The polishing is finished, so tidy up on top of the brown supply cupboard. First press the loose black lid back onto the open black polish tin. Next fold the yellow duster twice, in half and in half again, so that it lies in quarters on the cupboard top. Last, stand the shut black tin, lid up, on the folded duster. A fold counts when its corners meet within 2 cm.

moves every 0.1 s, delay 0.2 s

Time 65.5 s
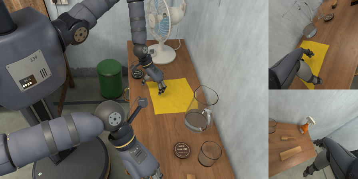C547 R507648306500600500574500433096t515488623i521606624m504606625r487607622l472604602e416592287 L524696434490599506413488547086t515504624i524403625m507403625r490460566l479461560e495579486

L502521503500510501500t500491500i500507500m500507500
L503525503500511500500t500494500l500500499
L500523501500508500500i500503500m500503500l500499500
L495517499t500495500i500503500
L485509496500502499500t500489500i499506500m500506499r500500497l501499498
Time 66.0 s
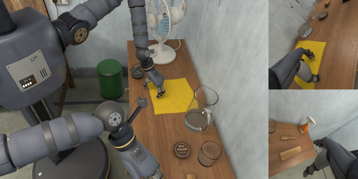C547 R508648306500600500574500433096t515488623i521606624m504606625r487607622l472604602e416592287 L525707435490599508422487561065t515492624i524413625m507412625r490460566l478461559e497589488

L475502494500502499500t500498500i500501500m500501500r500501500l501500500
L469501493500502501500t500503500r500500501
L469501493500502501500
L469501494500502500500
L468501494500502501500
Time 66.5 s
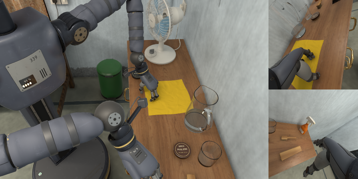C547 R507648306500600500574500433096t515488623i521606624m504606625r487607622l472604602e416592287 L514709432491599508424488563058t515489624i523415625m507416625r490460566l479461559e496592490

L468501493500502501500
L470500493
L478492494501501501500i500501500
L491484494501502501500
L513483488500503500500e503483493
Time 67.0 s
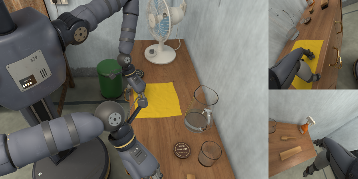C547 R507648306500600500574500433096t515488623i521606624m504606625r487607622l472604602e416592287 L498708428491599507425488566060t515491624i524415625m507416625r490460566l479461560e496595491

L533485481500504500500
L543488477500504500500
L544489476500504500500
L534492481500504500500
L523494487
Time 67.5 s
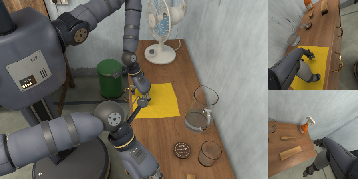C547 R507648306500600500574500433096t515488623i521606624m504606625r487607622l472604602e416592287 L514700418491599509430488571060t515491624i524416625m507415625r490460566l479461560e499590486

L512496493499501500500
hold
hold
hold
hold
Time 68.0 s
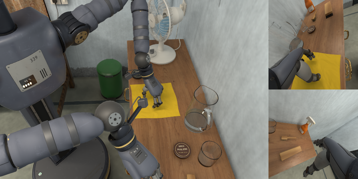C547 R507648306500600500574500433096t515488623i521606624m504606625r487607622l472604602e416592287 L520698415491599508432488573060t515491624i524416625m507415625r490460566l479461560e500590484

Ri501500500r500492501l500499501
Ri502500500m501500500r500462496l502480507
Rm502500500r502437471l505448498
Rm502500500r502448450l507438471
Ri501500500r502475452l505460452
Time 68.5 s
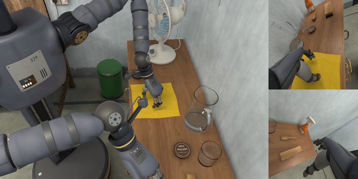C547 R507648306500600500574500433096t515488623i523605624m505606625r488565615l474579609e416592287 L520698415491599508432488573060t515491624i524416625m507415625r490460566l479461560e500590484

Rr501496474l502487464
Rl500501483
hold
Rt500508501i500489501m500492500r500500498l500501497 L502505499
Rt500512501i500485501m500488500 L505515498
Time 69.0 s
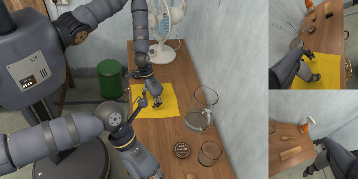C547 R507648306500600500574500433096t515488623i524605624m506606625r490540567l478539561e416592287 L520698415491599508432488573060t515491624i524416625m507415625r490460566l479461560e500590484

Rt500512501i500487500m500488500 L506521498
Rt500512500i500489500m500488500 L504522499e498534508
Rt500506500i500495500m500489500 L504517495500500498500e487548518
Rt500505500i500496500m500495500 L502509491500500499500e471567527
Rt500502500i500499500m501500500 L499503486e472564518
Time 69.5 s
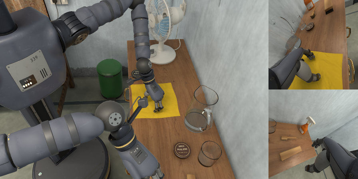C547 R508648306500600500574500433066t515505624i524586625m506586625r490540566l478539560e416592287 L523708412492599509432488573060t515491624i524416625m507415625r490460566l479461560e498608490

Rt500511500i500495500m500497500r500501499l501500499 L498503484
Rt500503500i500499500m500498500r500501500l501500500 L500502474
Rt500508500i500496500m500495500l500500499 L500501469i500499500
Rt500497500i500502500m500499500r500500501l500500501 L500501469
Rm500501500 L500501470i501498500
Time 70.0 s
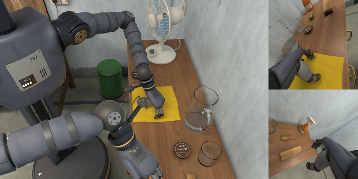C547 R507648306500600500574500433054t515513624i524582625m506583625r490541566l479539559e416592287 L522709400492599508432488573059t515491624i523417625m507416625r490460566l479461560e489637491

Rt500496500 L500501470
R499503504501498500500m500501500 L500501469i501497500m499499500
R498510510503496499500 L500501469
R496518517505492499500 L500499472
R494525525507488498500 L500496475
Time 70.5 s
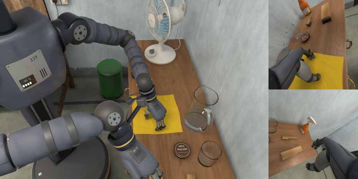C547 R507650308500600502576501435060t515509624i524584625m506584625r490540566l479539560e415593287 L522709385492599508432488573060t515491624i524416625m506416625r490460566l479461560e490655477

R492530530508487498500 L498489487499498501500
R491532532508486498500 L494480505498496501500i500501500m501500500
R491532533509485498500 L488480522496492502500
R491532534509485498500 L483488534493488504500
R492530532508486498500 L480494537492486505500
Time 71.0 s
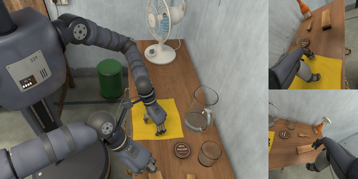C547 R503666324501599517590506457060t515509625i524584625m506584625r490540566l479539560e412605283 L520702382490599505428489568061t515491624i524415625m506415625r490460566l479461560e491655476

R494527529508488498500 L481496534493487504500
R495526526507489498500 L482497530494488504500e480472534
R495525528507490498500 L482497529494489504500e466489530
R496524531507491499500 L482498531494489504500e451502528
R497523535506492500500 L481498534494488504500
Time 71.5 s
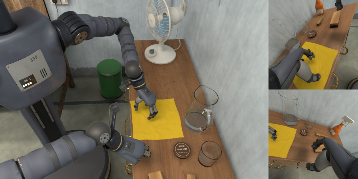C547 R500681341499595531598507480060t515509625i524584625m506584625r490540566l479539560e412617283 L509699400483598487414491551060t515491624i524415625m507415625r490460566l479461560e478641497

R499523539505493500500 L480497537493486504500
R501523543505494500500 L482497535494487504500e431502517
R502521544505495501500 L486498527496490503500e441506507
R503517539504496501500 L491499516497494502500e460506500
R503513528503498500500 L496500506e482503499
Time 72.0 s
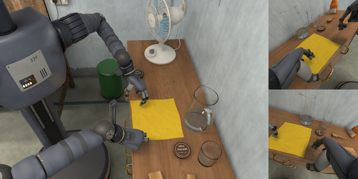C547 R499694366493591541599510494060t515509625i524584625m506584625r490540566l479539560e420628293 L499697418481594471405490530060t515491624i524415625m507415625r490460566l479461560e444643507

R502508517502499500500
R500503507
hold
hold
hold
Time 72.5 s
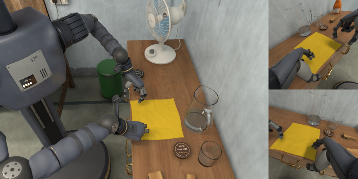C547 R500697372492590542599510496060t515509625i524584625m506584625r490540566l479539560e423632298 L499697418481593470405490529060t515491624i524415625m507415625r490460566l479461560e439644507

hold
R500509504 L498508503e490507497
R499517507 L496515507e480513493
R499521507 L496520508e476515491
R499521505 L496521506e479515489
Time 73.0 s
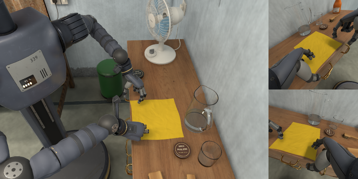C547 R500702374492590543599510496060t515509625i524584625m506584625r490540566l479539560e423635299 L497702420481593470405490529060t515491624i524415625m507415625r490460566l479461560e435646506

R496518502 L495518503e484511491
R491512501 L494512500e489505495
R486505499 L488506499e488501498
R482501499 L483501500e484497499
R481501499500500501500 L482501500e483497498
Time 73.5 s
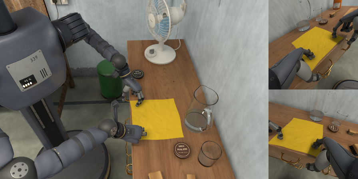C547 R495708375493590543599510496061t515509625i524584625m507586625r490540566l479539560e421640300 L493708421481594470405490529061t515491624i524415625m507415625r490460566l479461560e426651502

R483501499 L484501499m499501501
R490501499m499498500 L491501499
Lm499502501
hold
L499502501
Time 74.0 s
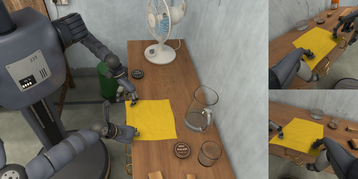C547 R490708375493590543599510496060t515509624i524584625m506585625r490540566l479539560e417641296 L488708421482594470405491529061t515491624i524415625m506415625r490460566l479461560e420650501

Lm500502500
hold
R500502500500500499500t500504500i500496500m500495500 L499502500500500500500t500496500i500505500m500505500
R499504500500500492500t500505500i500495500 L498504500498500494500t500495500m500505500
R498505500500500486500i500495500m500495500 L497505501496500487500t500495500i500505500m500505500
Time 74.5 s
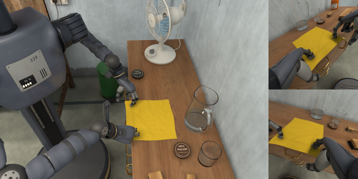C547 R490709375495590542600507496056t515511625i524582625m507582625r490540566l479539560e417641296 L488709421483594469405493530057t515489624i524418625m507417625r490460566l479461560e419650501

R497505500500500485500t500504500i500495500m500496501 L496505501496500486500t500496500i500505500m500505500
R498505501500500487500t500504500i500495500m500496501 L497505500496500488500t500496500i500505500m500505500
R500504502500500488500t500504500i500495500m500495500e466545512 L500505500496500489500t500496500i500505500m500505500
R501502504500500489500t500504500i500495500m500495500e449567531 L501504500497500490500t500496500i500505500m500505500
R500503500499501490500t500504500i500495500m500495500e442570548 L499504501497500491500t500496500i500505500m499504500
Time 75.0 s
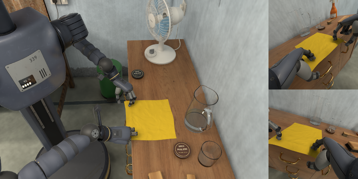C547 R490710375516589543599484497044t515517625i524575625m507577625r490540566l479539560e404658297 L488711420504593463406516529044t515483624i524425625m507424625r490460566l479461560e405648497

R499504497499501490500t500504500i500495500m500495500e448557555 L499504501497500491500t500496500i500505500m499504501
R499505497499501491500t500504500i500495500m500495500e459539550 L499504501497499492500t500496500i500505500
R500506497499501489500t500505500i500495500m500495500e467527543 L500504500497499490500t499496500i500505500m500505500
R501507498499500485500t500505500i500495500m499494500e470519536 L501506500496500486500t499496500i500505500m500506500
R500507498499500482500t500505500i500495500m499495500e474513527 L501506500495500483500t500495500i500505500m500506500
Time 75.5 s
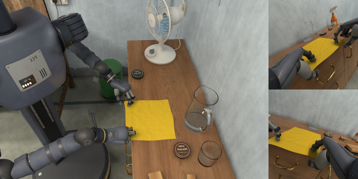C547 R491711375536584542593462497029t515524625i524566626m507569625r490540566l479539560e379685322 L489712420524587457412538527031t515477624i524434625m507429625r490460566l479461560e398648492

R500508498499501481500t500505500i500495500m499495500e480507517 L500506499494500483500t500495500i500505500m500505500
R501508498499501481500t500505500i500494500m499494500 L501506499494500483500t500495500i499505500m499506500
R502507498499501481500t500505500i500494500m500499500 L502506499494500482500t500495500i499505500m500501500
R502506499499500485500t499505500i500494500 L502505499496500485500t500495500i500505500
R503503500500500493500t499505500i500494500 L503502499498500493500t500495500i500505500
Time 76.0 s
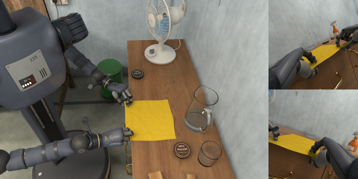C547 R492713375563566540573432497016t516531625i524558626m507566626r490540566l479539560e370688330 L490713420551569448430568522017t515469625i523441625m507433626r490460566l479461560e393653485

R504500500500500498500t500505500i500494500 L504499499t500495500i500506500
R504499500t500505500i500493499 L503498500t500495500i500506500
R503499500t500505500i500493499 L503498500t500495500i500506500
R503498500t500505500 L503498500t500495500i500506499
R503497501t500506500 L503497499t500495500
